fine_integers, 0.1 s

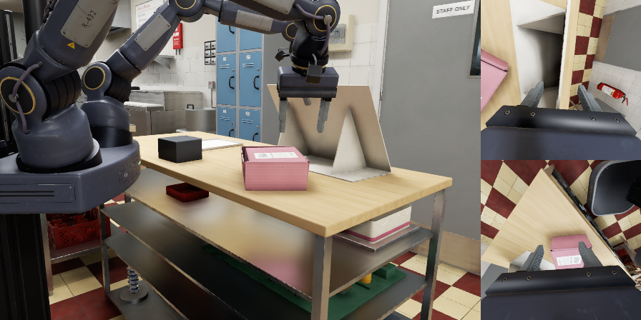R 569 -164 1020, 1 37 -93, -100 3 0, 70. L 701 244 1072, 40 27 -87, 73 49 48, 70. Base. Camera 400 -917 1103, 5 98 -20, 100 -5 1
56950,-16413,101975,-19809,20404,3819,6974,70113,24401,107191,13366,24980,6467,7020,0,0,0

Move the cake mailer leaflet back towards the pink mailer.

56958,-16403,101974,-19811,20406,3815,6974,69846,24289,107704,13367,24979,6469,7020,2,-2,0
